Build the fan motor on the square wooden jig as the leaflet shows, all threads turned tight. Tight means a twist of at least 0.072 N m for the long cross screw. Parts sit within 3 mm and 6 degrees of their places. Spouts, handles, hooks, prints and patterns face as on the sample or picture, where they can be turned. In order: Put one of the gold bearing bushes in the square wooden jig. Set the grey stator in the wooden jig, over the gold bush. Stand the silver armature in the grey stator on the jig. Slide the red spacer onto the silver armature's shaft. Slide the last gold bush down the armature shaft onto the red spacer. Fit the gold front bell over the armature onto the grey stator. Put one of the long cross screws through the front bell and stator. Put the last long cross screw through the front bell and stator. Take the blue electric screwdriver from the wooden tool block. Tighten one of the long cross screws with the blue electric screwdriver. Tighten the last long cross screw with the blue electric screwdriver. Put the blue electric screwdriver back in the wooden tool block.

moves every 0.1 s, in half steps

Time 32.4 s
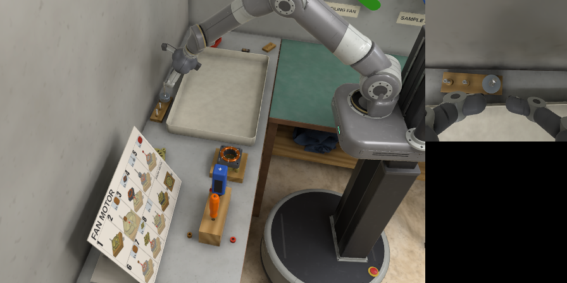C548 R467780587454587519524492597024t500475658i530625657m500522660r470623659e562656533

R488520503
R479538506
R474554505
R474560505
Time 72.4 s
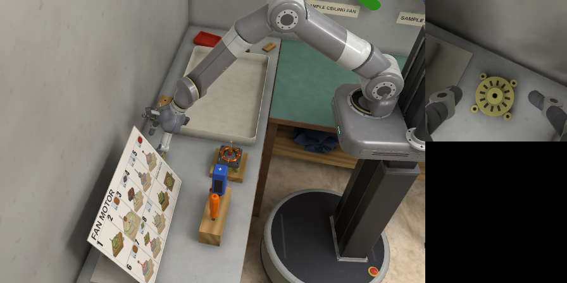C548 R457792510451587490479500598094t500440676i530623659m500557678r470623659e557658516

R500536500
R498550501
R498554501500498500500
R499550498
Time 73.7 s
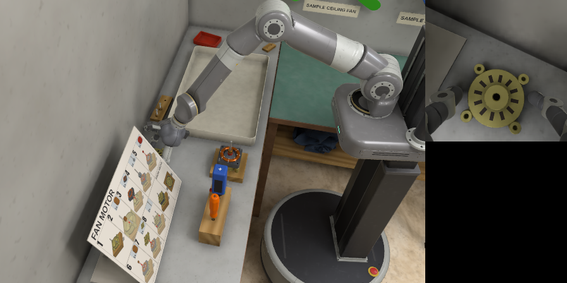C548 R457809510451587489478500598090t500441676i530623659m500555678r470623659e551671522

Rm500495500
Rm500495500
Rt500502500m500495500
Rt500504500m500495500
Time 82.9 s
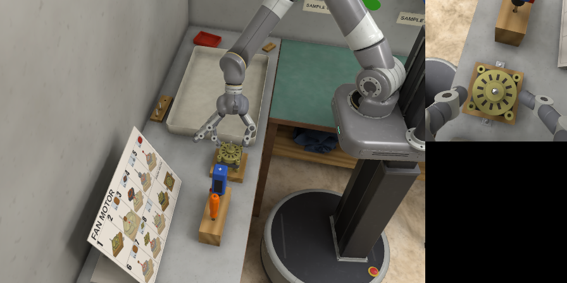C548 R526780505499588453400500501069t500448676i530622659m500541678r470620661e585642553

R500470521513492501500t500511500m500488500
R494472524519490501500t500512500m500488500
R491476526525488501500t500512500m500488500
R484480525528486503500t500512500m500488500
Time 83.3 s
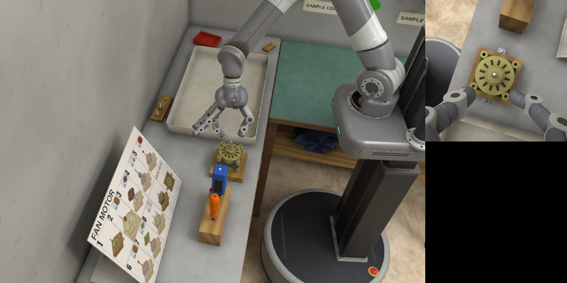C548 R525774510502594467400499492042t500461676i530622659m500527678r470620661e587635543

R480486526530482502500t500512500m500495500
R477492529532480503500t500512500m500495500
R474496526531480506500m500499500
R472498527529480508500t500506498i500501499m500487496r500503497
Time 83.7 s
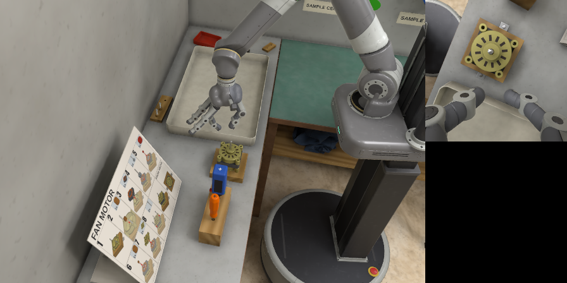C548 R519773517502599489403499478025t500473676i530622659m500521678r470620661e586632532

R473500528529478508500t500503500i500502498m500499500r500505496
R471502529527476509500t500506499i500502498m500493498r500504496
R467504530526474511500t500513496i500499501m500485494r500501499
R467506532526474511500t500501500i500503497m500501500r500504496
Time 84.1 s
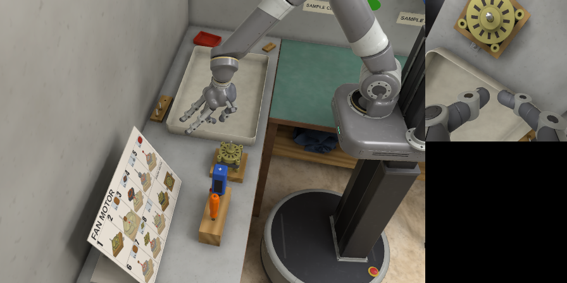C548 R513773524494599509409499460004t500481674i530621661m500508674r470619662e584632525

R466506534524474512500t500499501i500504496m500508503r500505496
R463506537520472513500r500505496
R463508537518470514500i500505496r500505496
R461508540516468512500
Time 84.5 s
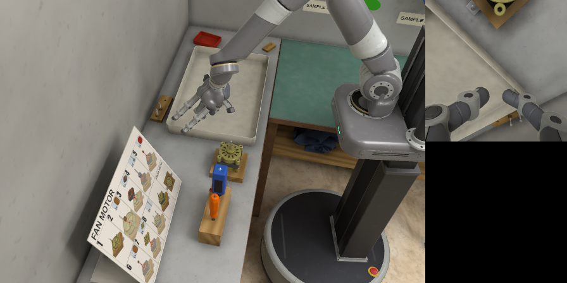C548 R504775533482596521420498440018t500478675i530623659m500519678r470624658e581633520

R460508542511466511500m500501500
R457508547510466512500i500501499
R458508549507466510500
R455508548504466507500
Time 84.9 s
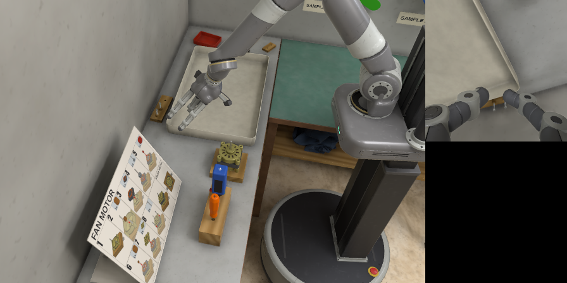C548 R494776544470593521439498421019t500478676i530625657m500520678r470625657e579635524

R454508550502464506500
R454508550502464506500
R454508550499464504500
R453508548498464501500
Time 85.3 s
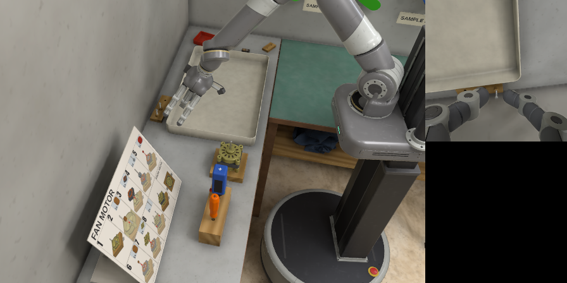C548 R484778554463592512463497407019t500478676i530625657m500520678r470625657e577642541

R452506553498464501500
R452508551498464499500
R451508549497464497500
R451510549498464494500
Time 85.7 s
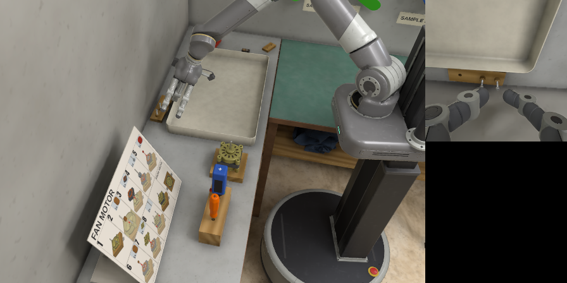C548 R473780565464593500490496401019t500478676i530625657m500520678r470625657e578656563

R451512547498466492500
R453518540497470490500
R457528533499474490500
R464530520500482494500
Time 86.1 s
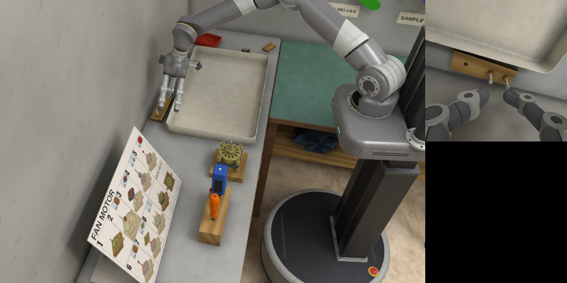C548 R463785574472596491512494401019t500478676i530625657m500520678r470625657e573675572

R476526509501490498500
R487518504502496499500
hold
hold
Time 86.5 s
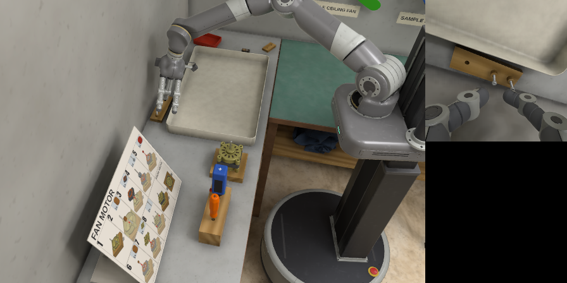C548 R461788575474596491514494401019t500478676i530625657m500520678r470625657e569681571

hold
hold
R491518496
R481536497
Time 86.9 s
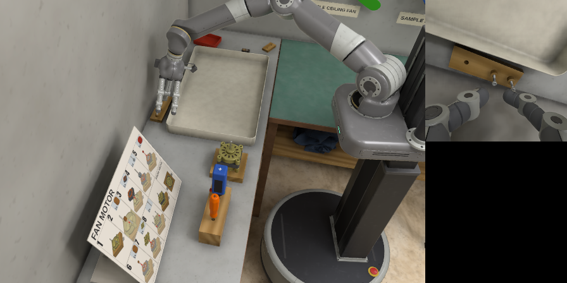C548 R459791574473596491514494401019t500478676i530625657m500520678r470625657e568683571

R480546495
R485546498
R491536498
R496524501
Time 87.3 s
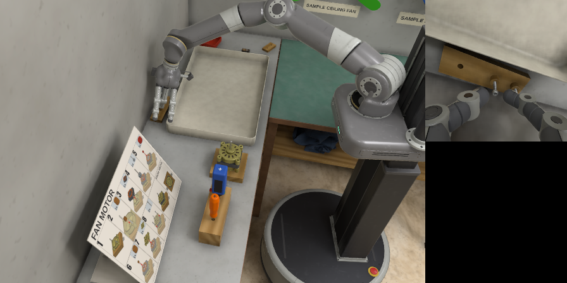C548 R456800574474596491514495401019t500478676i530625657m500520678r470625657e564691569

R500512500
hold
hold
hold
Rt500503500m500496500
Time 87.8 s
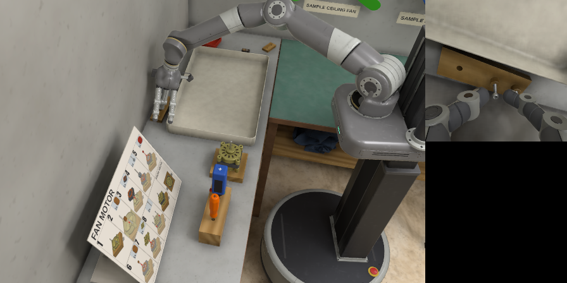C548 R456801574473596491514495401019t500478676i530625657m500520678r470625657e563692569

Rt500504500m500495500
Rt500504500m500495500
Rt500504500m500495500
Rt500504500m500495500
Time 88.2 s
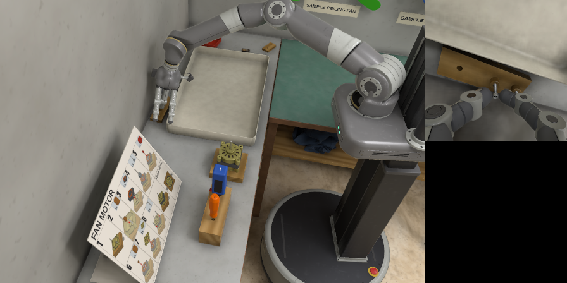C548 R456801574473596491514495401008t500482676i530625657m500514678r470625657e563692569

Rt500504500m500495500
Rt500499500m500499499
Rt500502499i500497503m500495497r500497502
Ri500494505r500495504
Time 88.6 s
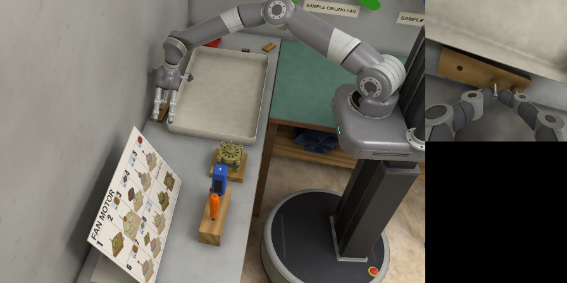C548 R456801574473596491514495401006t500483676i530624658m500512678r470623659e563692569

Rt500503499i500494505m500495499r500493506
Ri500495504m500496499r500493505
Rt500503499i500494504r500492506
Ri500494505r500494505
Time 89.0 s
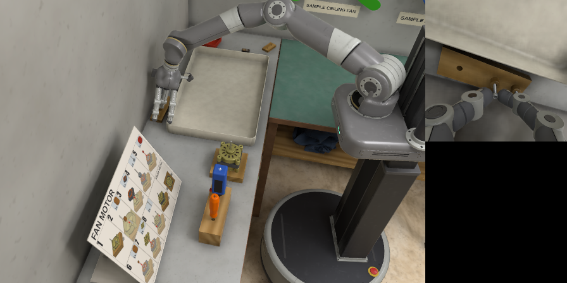C548 R456801574473596491514495401005t500483676i530616664m500512678r470614665e563692569

R500496500i500494504r500496503
R500486500
R502474499i500499501r500499500
R502466499i500499501r500499500
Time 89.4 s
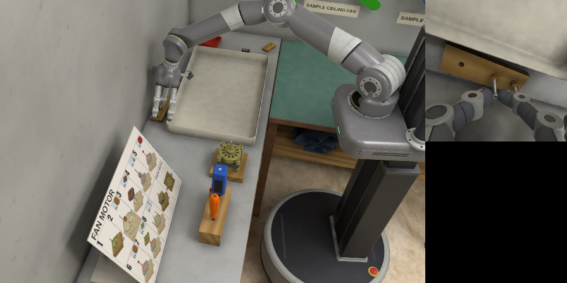C548 R457797574473596491514495401005t500483676i530613667m500512678r470611667e564690569

R502464499
R509462493500502500500i500500499
R517456485499508502500i500500499e527452509
R534454467500516506500i500499500
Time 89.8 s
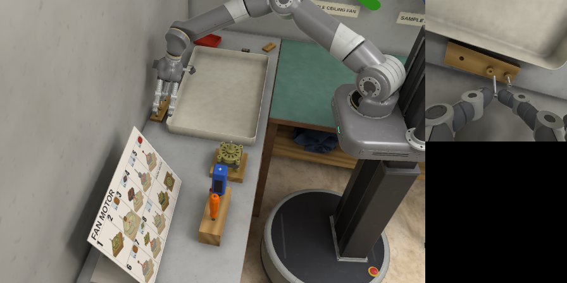C548 R459788571471595492510495401005t500483676i530611667m500512678r470610668e567682570

R549456453500522508500
R560462440500526508500
R570468431500530508500
R575472427500532506500
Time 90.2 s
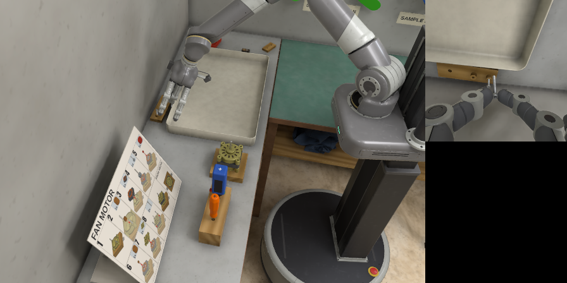C548 R473780558463593500489496401005t500483676i530610668m500512678r470610668e576659564

R575474425499532504500
R575476425499532502500
R573478428500534500500
R573476428499534498500
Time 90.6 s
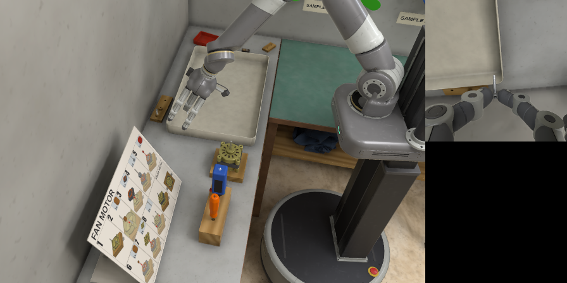C548 R489774541462592509464495407005t500483676i530610668m500512678r470610668e581638541

R573476426499532496500
R573478426498534494500
R573480426498534492500
R571482426496534493500
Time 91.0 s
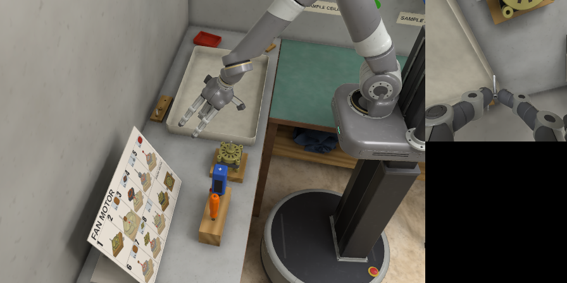C548 R506769525468593516442494419005t500483676i530610668m500512678r470610668e589628520

R569488429495532491500
R561502437493528490500
R549518451493522490500
R531528469496514493500
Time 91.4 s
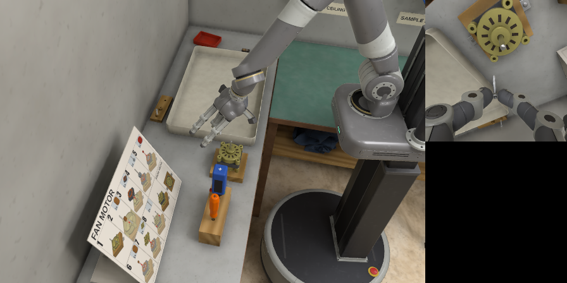C548 R518770512476596518427495432005t500483676i530610668m500512678r470610668e593625512

R513528486497506497500
R503520495
hold
R500500500500500500500
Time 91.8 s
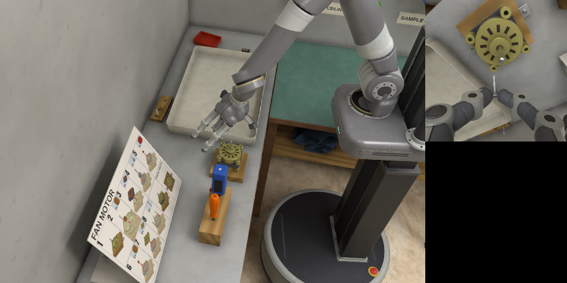C548 R519774511477596517426494433005t500483676i530610668m500512678r470610668e590626511

hold
R500500500
R502504499
R505506495
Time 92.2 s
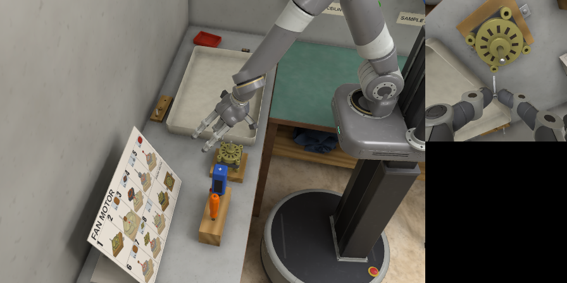C548 R519774511478596517426495433005t500483676i530610668m500512678r470610668e590626511

R505510495502500501500
R503512497
R502512499
R502512499
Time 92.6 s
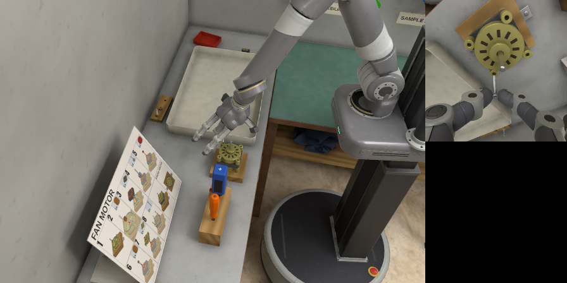C548 R520777510477596518426495433005t500483676i530610668m500512678r470610668e589627509

R500512500
R500512500
R500508500
hold
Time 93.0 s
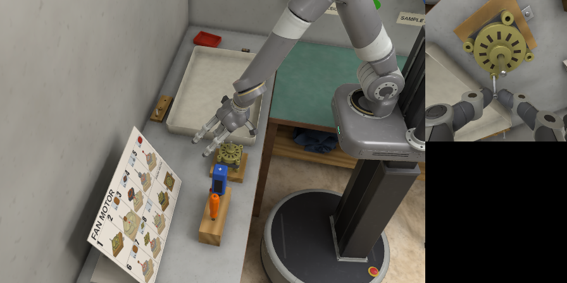C548 R520779510477596518426495433005t500483676i530610668m500512678r470610668e587628508

hold
R500506500
R500512500
R500518500
R500522500
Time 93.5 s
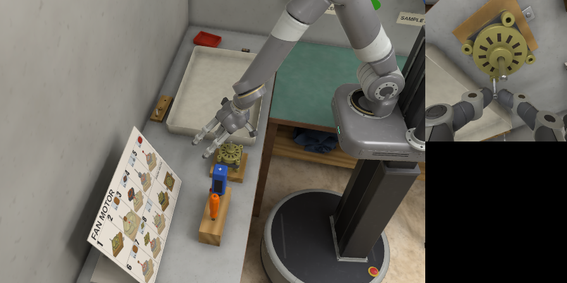C548 R520781510477596518426495433005t500483676i530610668m500512678r470610668e585630507

R500524500e480514495
R500524500
R501520502
R500516500
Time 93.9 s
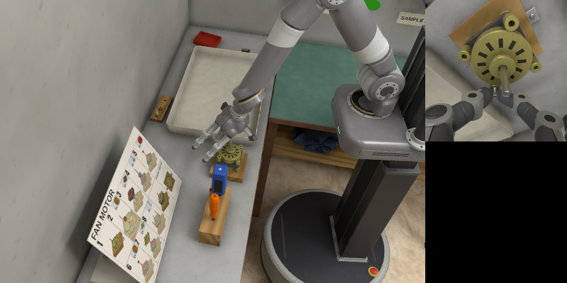C548 R520787511477596518426495433005t500483676i530610668m500512678r470610668e581633505

hold
R500502500
hold
hold
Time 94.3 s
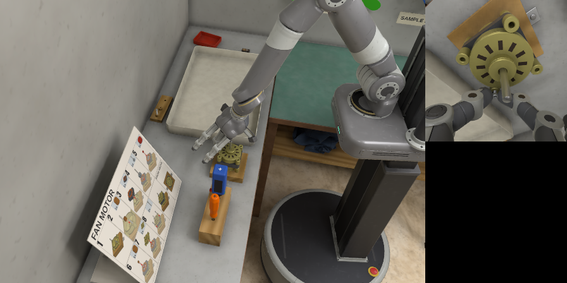C548 R520788510477596518426495433005t500483676i530610668m500512678r470610668e580633504

Rm500498499
Rt500501500m500499500
Rt500499500m500501500
Rt500497500m500502500
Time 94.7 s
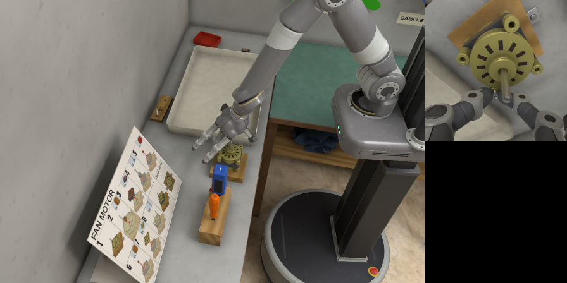C548 R520788510477596518426495433006t500483676i530610668m500513678r470610668e580633504

Rt500496500m500503500
Rt500495500m500504500
Ri500507495m500506500r500507495
Rt500498500i500510493r500510493
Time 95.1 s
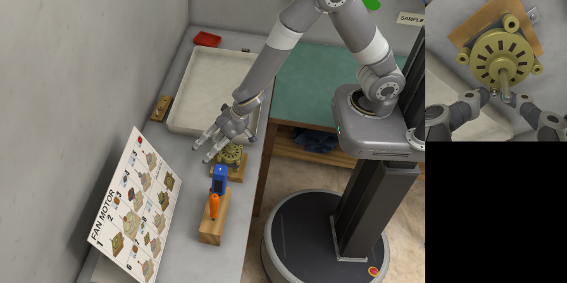C548 R520788510477596518426495433015t500478676i530611667m500517678r470611667e580633504

Ri500510493r500510493
Ri500508494r500508494
Ri500505496r500505496
Rr500504497
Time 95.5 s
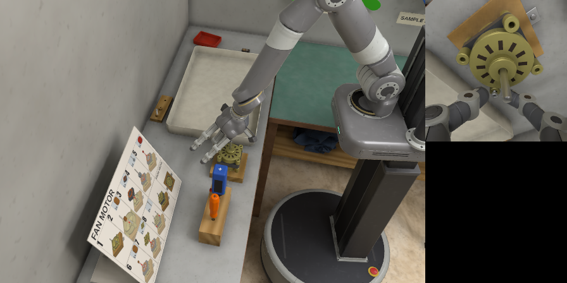C548 R520788510477596518426495433019t500478676i530623658m500520678r470623658e580633504

Ri500502498
hold
R500496500
R500484500
R501472502
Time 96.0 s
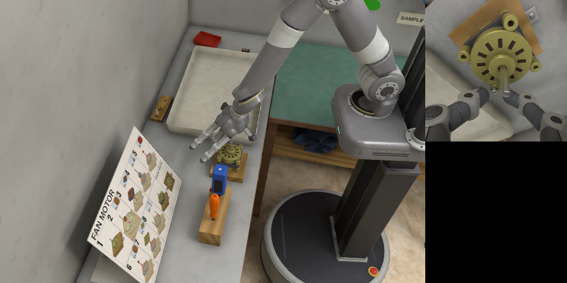C548 R520785510477596518426495433019t500478676i530624657m500520678r470625657e581632505

R495464505500498500500
R487464514502496501500
R465470531503488503500
R443478549505480505500
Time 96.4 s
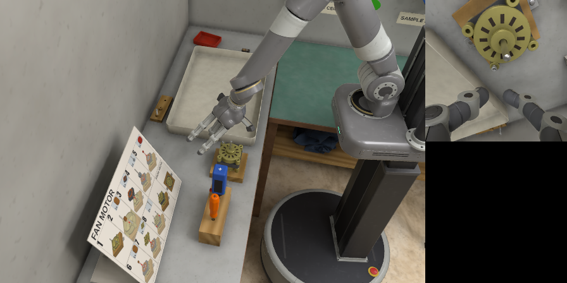C548 R514778515474595519431495428019t500478676i530624657m500520678r470625657e586629510

R429488564506474507500
R422498572504470507500
R421502574504470505500
R421506574501470504500
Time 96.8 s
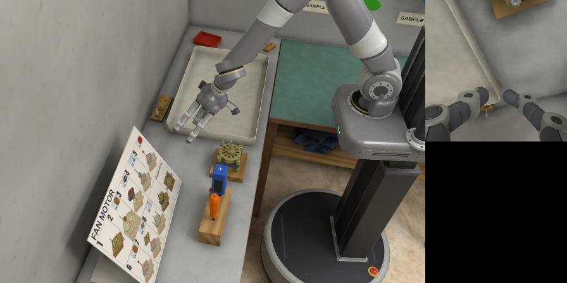C548 R497777531467593515449495414019t500478676i530624657m500520678r470625657e581633522

R422508572501470502500
R424508569501472502500
R423508567498472501500
R420510570498470499500
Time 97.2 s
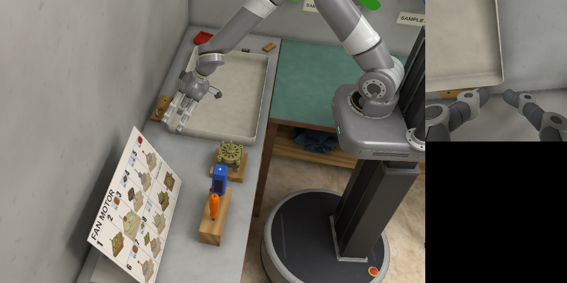C548 R480780546465593507469495405019t500478676i530624657m500520678r470625657e576645545

R419514573499470496500
R420516570498472494500
R429522557498476494500
R440528544499480496500
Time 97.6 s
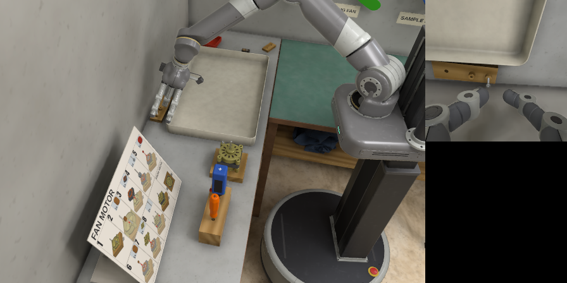C548 R464784561469595499488495401019t500478676i530624657m500520678r470625657e570665563

R456528529499488498500
R473524514502494499500
R488512503
R498504501
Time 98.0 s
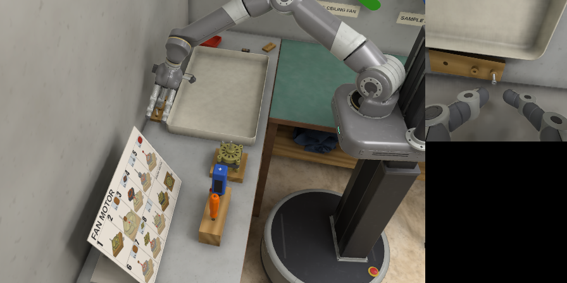C548 R458788564470596498493495400019t500478676i530624657m500520678r470625657e566675564

R501500502500500500500
hold
hold
R491518498
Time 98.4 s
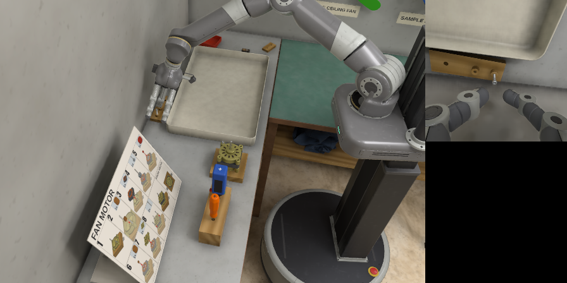C548 R458789564471596497493495400019t500478676i530624657m500520678r470625657e566675564

R482536501
R480546502
R484544500
R492534500
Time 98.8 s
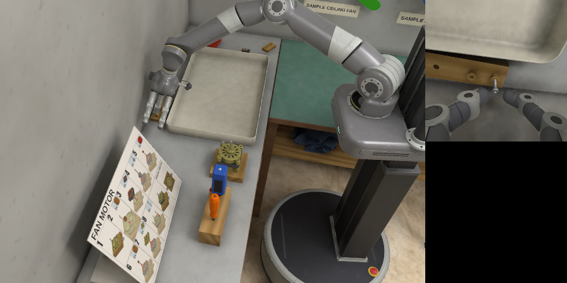C548 R454798564471596497493495400019t500478676i530624657m500520678r470625657e561684563

R498524499
R500512500
hold
hold
R500500500t500504500m500495500
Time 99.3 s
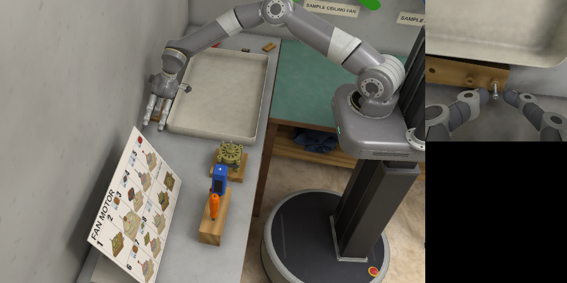C548 R454801564471596497493495400019t500478676i530624657m500520678r470625657e561686563

Rt500505500
Rt500505500m500495500
Rt500505500m500494500
Rt500505500m500494500
